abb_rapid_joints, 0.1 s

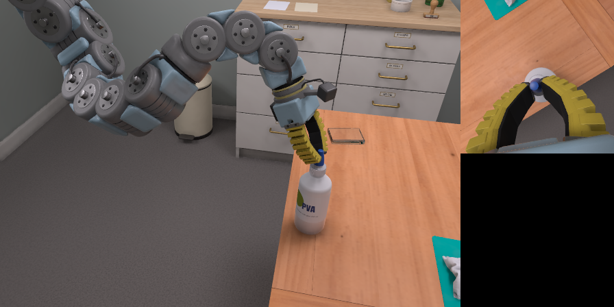R joints 35 11 31 29 55 -38 41, 504 -476 946, 24 -42 -88, -87 -50 0, 13. Torso joints 369. Base. Camera 35 -964 1416, 40 71 -58, 87 -49 0
MoveAbsJ [34.7,11.5,30.7,28.5,54.7,-37.6,40.8], vmax, fine, tool0;
g_MoveTo 13.2;
Set_torso [369.2];
Set_base [0.0,0.0,0.0];

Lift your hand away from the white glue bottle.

MoveAbsJ [34.5,11.3,30.6,28.3,54.7,-37.6,40.5], vmax, fine, tool0;
g_MoveTo 0.0;
Set_base [0.1,0.1,0.0];
